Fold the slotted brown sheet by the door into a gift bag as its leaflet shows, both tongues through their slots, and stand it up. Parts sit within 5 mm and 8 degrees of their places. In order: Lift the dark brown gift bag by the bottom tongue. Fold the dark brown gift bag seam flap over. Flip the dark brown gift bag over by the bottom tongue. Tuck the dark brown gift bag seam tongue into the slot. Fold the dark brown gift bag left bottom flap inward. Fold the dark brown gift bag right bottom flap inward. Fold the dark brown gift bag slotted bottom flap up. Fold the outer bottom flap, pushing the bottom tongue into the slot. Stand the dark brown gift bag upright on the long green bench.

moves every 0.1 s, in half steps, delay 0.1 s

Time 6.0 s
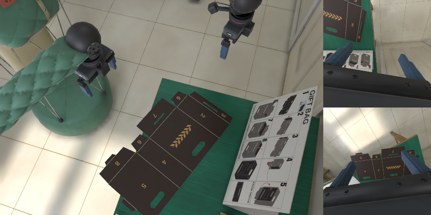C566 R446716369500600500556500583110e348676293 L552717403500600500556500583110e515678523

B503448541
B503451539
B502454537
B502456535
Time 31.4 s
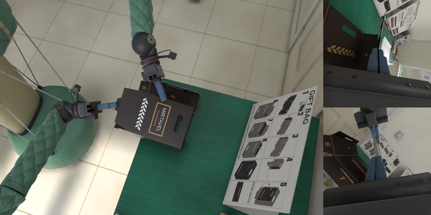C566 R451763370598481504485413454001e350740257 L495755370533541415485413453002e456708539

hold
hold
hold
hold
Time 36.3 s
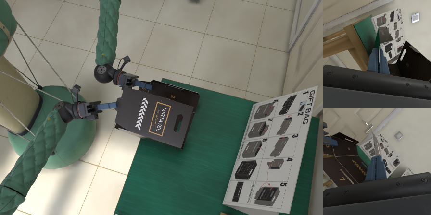C566 R451763370598480504484413453001e350740256 L482785399594500466482416449001e428755540

L500498500502500500500
R500500504494500503500 L498494498508500497500
R501504508487500505500 L496488496517500494500
R503508512479500508500 L495482491531500489500
R504512517473500509500 L493478487544500484500
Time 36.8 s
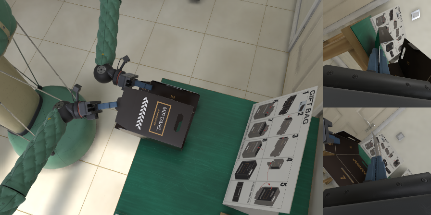C566 R451764371598483505486410458001e350739257 L482784398594500466479422441001e429754539

R504514517469500511500 L494478483552500481500e534476477
R503518514469500511500 L492482483556500479500e537476473
R501514510477500510500 L492484481556500479500e535478471
R501508508485500507500 L490488479554500481500e531482469
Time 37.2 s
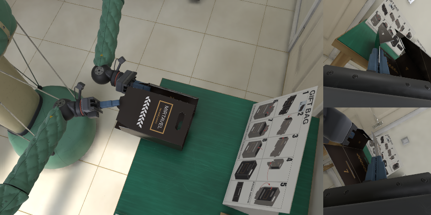C566 R452768374599492508494403479001e354738257 L480780395594500466470454417001e435750536

L490488479552500481500e531482469
L490492481548500483500
R498498500 L492494483538500486500
L495496489525500490500
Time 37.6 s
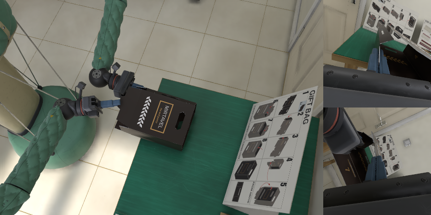C566 R452768375599494508496402483001e355737257 L479779390594501466467491406001e441746530

L496496498513500495500
L498496500
hold
hold
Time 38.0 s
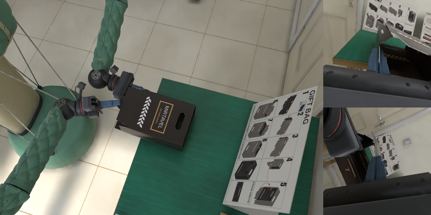C566 R452768375600494508496402483001e355737257 L478779389594501466466500406001e442745528

R498500504496500502500
R500504504492500503500 L498498502
R500506504490500503500
R500508502487500505500
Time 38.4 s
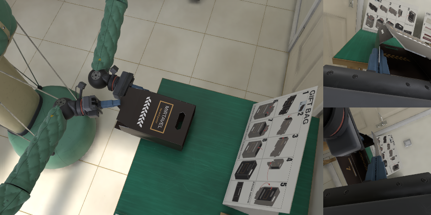C566 R453769375600496508497401487001e356737257 L478779389594501466466500406001e442745528

R500508502485500507500
R500508502483500506500e516486500
R498510504483500504500
R498510504485500505500
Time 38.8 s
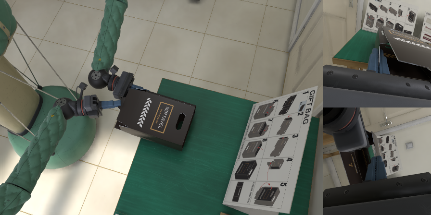C566 R453771375600500509501400497001e357736257 L478779389594501466466500406001e442745528

R498508502489500505500
R500504502492500503500
hold
hold
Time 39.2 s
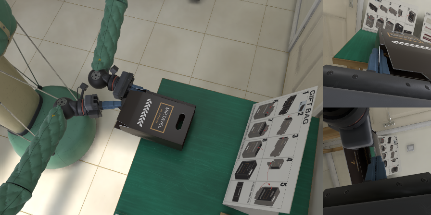C566 R453773375600503508503400504001e359735257 L478779389594501466466500406001e442745528

R498498500
hold
hold
R498496502502500500500
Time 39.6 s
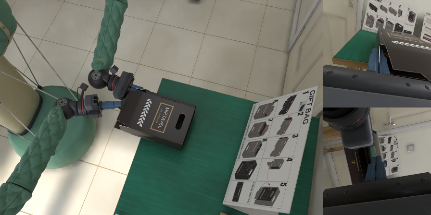C566 R453773375600503508503400504001e359735257 L478779389594501466466500406001e442745528

R498494502506500499500
R498490502511500495500
R498486502515500493500
R498486502519500494500
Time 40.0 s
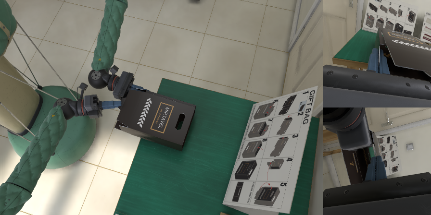C566 R453772375600501509501400498001e358736257 L478779389594501466466500406001e442745528

R498486502517500494500
R500488502513500495500
R500490502508500497500
R498494502506500497500
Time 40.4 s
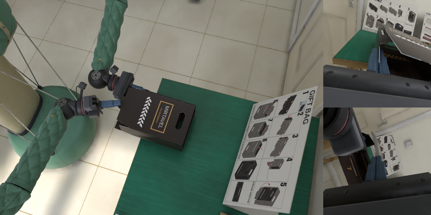C566 R453770375600496508497401486001e356738258 L478779389594501466466500406001e442745528

R498496502502500498500
R498498502
hold
hold
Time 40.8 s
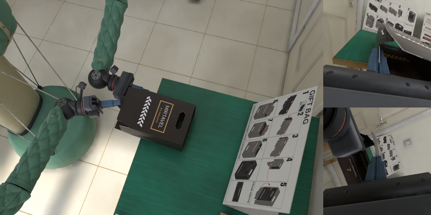C566 R453770375600495508496401484001e356738258 L478779389594500466466500406001e442745528

hold
hold
R498500502496500502500 L500498502498500500500
R500502502494500501500 L500498502496500502500
R500506502492500503500
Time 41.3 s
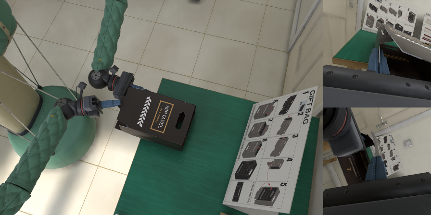C566 R453770375600496508497401486001e356738258 L478779389594500466466499406001e442745528

R498508502487500505500 L498498502
R498508502485500505500e516488500
R498508502485500505500
R500508502485500505500
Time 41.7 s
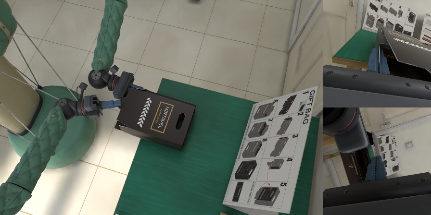C566 R453772376600499509500400495001e357737258 L478779389594500466466498406001e442746528

R498508502485500505500
R498508502487500505500
R498508502487500507500
R498506500487500505500
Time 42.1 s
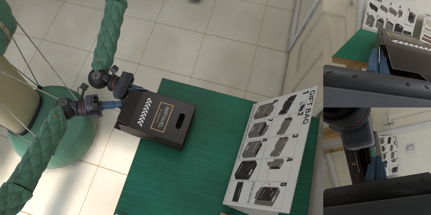C566 R453774376600503509503400504001e359736258 L478779389594500466466498406001e442746528

R496504500490500503500
R496504500494500503500
hold
hold
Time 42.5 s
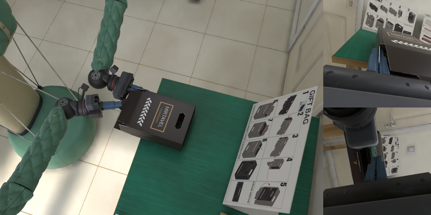C566 R453775376600505508504400508002e360735258 L478779389594500466466497406001e442746528

R496498500496500502500
hold
L498498502500500500500
hold
L500496502
hold
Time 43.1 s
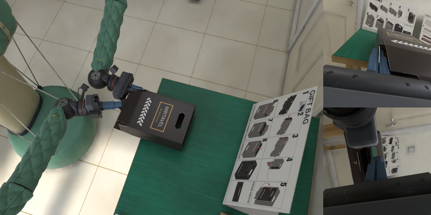C566 R453775376599505509505400509002e359735258 L478779389594500466466497406001e442746528

L500496502502500500521
hold
hold
hold
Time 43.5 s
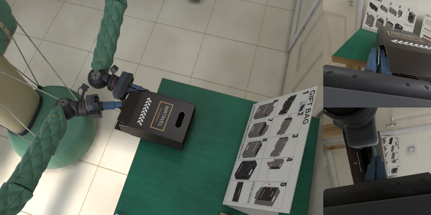C566 R453775376599505509504400509001e359735258 L478779389594501466466497406017e442746528

hold
L494496501500504500500
L487496505500508500500
L475494514500518500500
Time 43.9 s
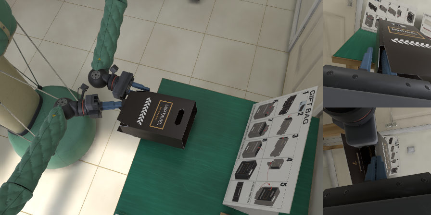C566 R452775376599505509504401509001e359735258 L478779389593500464464498407022e442746529

L458494520500528500500
L447492527502534504500
R500500498500502502500 L445486529505534511500e499442570
R500498496500502500500 L461468524516524524500e515424556
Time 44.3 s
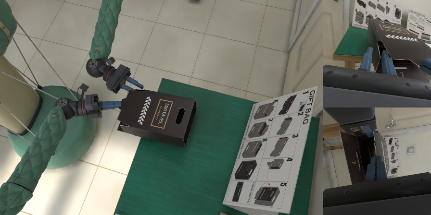C566 R452775376599505509504400509001e359735258 L469779394584502446447498416022e440740539

R498496496502502500500 L480450516527514537500e531412537
R498498496502502500500 L493442505530506541500e543408512
R498496496 L504450500532498543500
R498494496502500500500 L513450495534494545500
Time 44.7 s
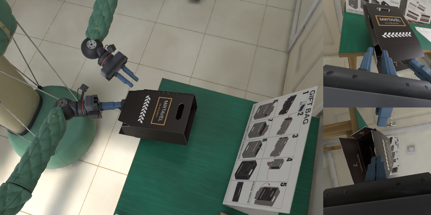C566 R452775375600504509504400507001e358735257 L466769397575534443440498420022e445723548

L519464486532492545540
R496494500502500498500 L529478473531490549540
L536488463531488551540e556444421
L545494452531486555540e541492412
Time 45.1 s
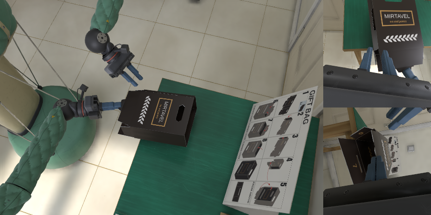C566 R452774375600504509503400505001e358735257 L471763393560569459446497416034e457706539

L552500439530484561540e528544396
R498498500 L555508435532482563540e524558378
L557510431532482565527e530530360
L555510431528484559500e530508360
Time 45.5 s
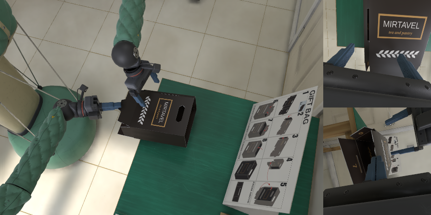C566 R452774374600504509503400505001e358734257 L485765377520597487460496408110e466710510

L544520444520490540500
L532526461512494523500
L520528478
L511526491
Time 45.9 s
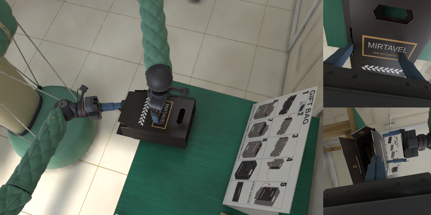C566 R452774374600504509503400505001e358735257 L493769368499600498466498406110e468711495

L504522498
L502516502
L500514502
hold
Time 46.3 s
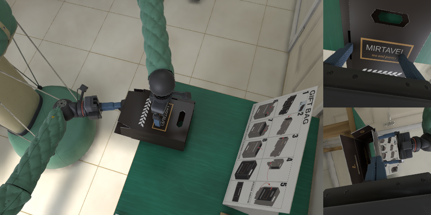C566 R452774374600503509503400504001e358735257 L493773367499600498466498406110e468713492

L500508502500500500500
hold
hold
hold
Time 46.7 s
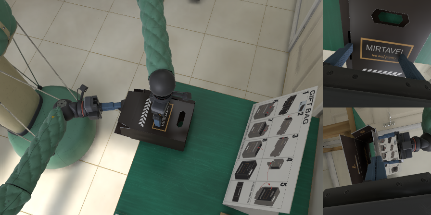C566 R452774374600503509503400504001e358735257 L493774367499600498466497406110e468714492

L500502502
L500494502
R498496502500500500500 L501486506500496498500
R498494504 L501478512500492498500
R498492504502500498500 L498478516500490500500
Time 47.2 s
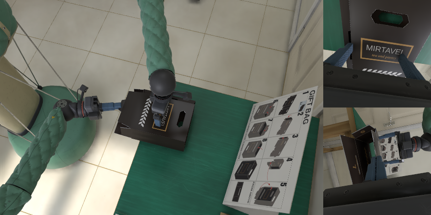C566 R452774374600503509503400504001e358735257 L494773367499600498467498406110e468713492

R498490504504500496500 L496484516500490500500
R498492502506500497500
R498494502506500497500 L500498504500498500500
R500494502
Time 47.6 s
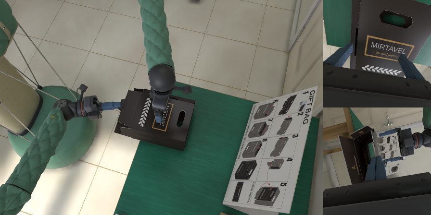C566 R452773374600501509501400501001e357735257 L494770370499600498473498404110e468712495

R500494502502500498500
hold
L498496504
hold
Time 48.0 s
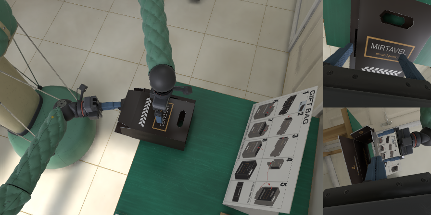C566 R452773374600500509500400498001e357736257 L494770370499600498473498404110e468712494

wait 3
R498498504
L498498504
R498498504
hold
hold
